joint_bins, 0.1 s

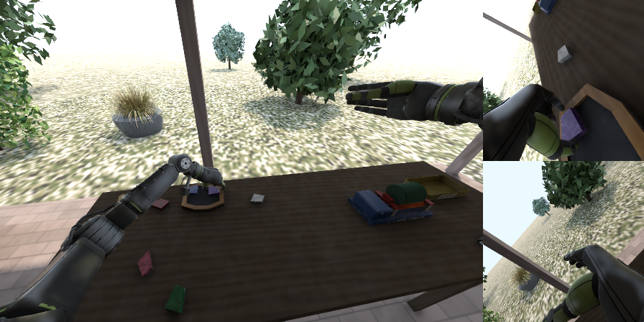R joints 64 49 -17 112 -114 67 -77, 534 -199 479, 40 90 -15, 91 -42 -8, 96, tips 15 -12 123, 21 106 124, 4 106 125, -13 107 122, -28 104 102. L joints 55 33 -46 71 76 -64 -62, 618 195 37, 30 8 -95, -25 97 0, 35, tips 14 -12 124, 14 -80 125, 7 -44 74, -10 -41 65, -22 -39 59. Torso joints 400. Base. Camera 109 10 567, 81 10 -58, 12 -99 0

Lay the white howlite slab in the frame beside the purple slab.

128 128 128 128 128 128 128 255 128 128 128 128 128 128 128 128 128 128 128 128 128 128 128 128 128 128 127 128 128 128 92 128 128 128 128 128 128 128 128 128 128 129 129 128 128 128 128 128 128 128
